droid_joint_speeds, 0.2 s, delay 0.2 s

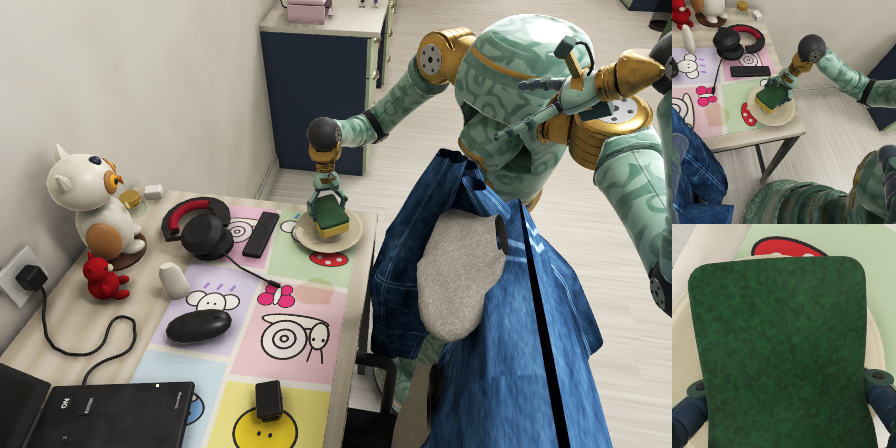R joints 12 36 -8 125 54 -99 46, 341 -169 62, 20 34 -92, 96 -25 12, 47, tips 0 -28 97, 0 30 97. L joints 75 54 -3 130 -57 93 -64, 256 130 424, 25 -79 -57, -89 -42 20, 83, tips 0 50 96, 0 -49 97. Torso joints 324. Camera 709 401 702, -40 -59 -70, -82 57 -1

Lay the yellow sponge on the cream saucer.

[0.00, 0.00, 0.00, 0.00, 0.00, 0.00, 0.00, 0.62, 0.000, 0.000, 0.000, 0.000, 0.000, 0.000, 0.00, 0.00, 0.00, 0.00, 0.00, 0.00, 0.00, 0.00, 0.000, 0.000, 0.000, 0.000, 0.000, 0.000, 0.000]
